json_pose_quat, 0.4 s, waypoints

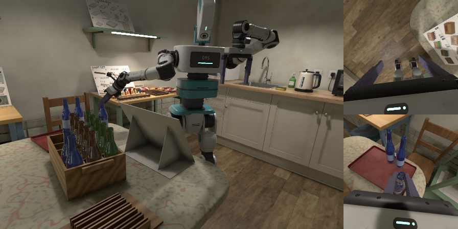R 30 -651 927, -36 -61 -71, -86 50 0, 27. L 439 37 1129, 0 0 -100, 0 -100 0, 128. Base. Camera 1362 -559 1250, -92 27 -28, 27 96 4
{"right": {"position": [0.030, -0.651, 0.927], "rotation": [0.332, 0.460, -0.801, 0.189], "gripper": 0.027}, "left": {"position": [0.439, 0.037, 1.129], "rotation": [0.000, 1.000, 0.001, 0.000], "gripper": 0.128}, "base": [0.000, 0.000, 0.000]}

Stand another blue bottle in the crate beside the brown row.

{"right": {"position": [0.033, -0.652, 0.951], "rotation": [0.332, 0.462, -0.800, 0.191], "gripper": 0.000}}
